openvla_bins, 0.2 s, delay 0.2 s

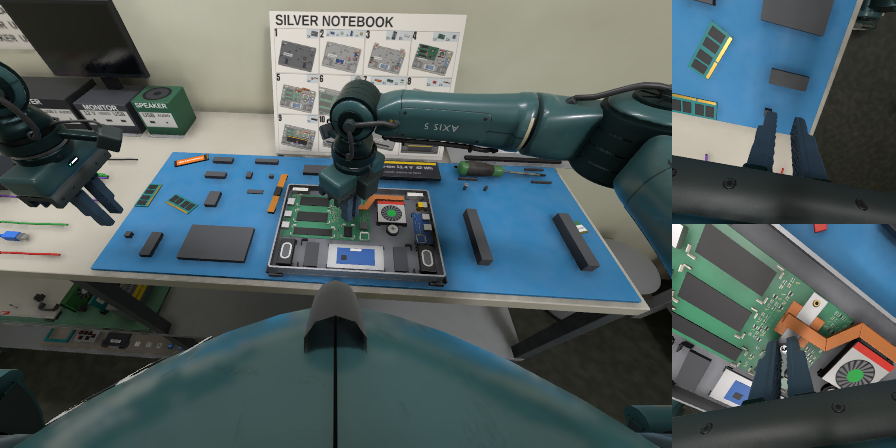R 27 -22 528, 0 62 78, 73 -54 43, 8. L -374 -18 447, 0 62 78, -6 78 -62, 16. Base. Head 0 52. Camera 439, 0 -62 -78

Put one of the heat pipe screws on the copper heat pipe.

128 128 128 128 185 199 0 128 128 128 128 128 128 37 128 128 128 128 128
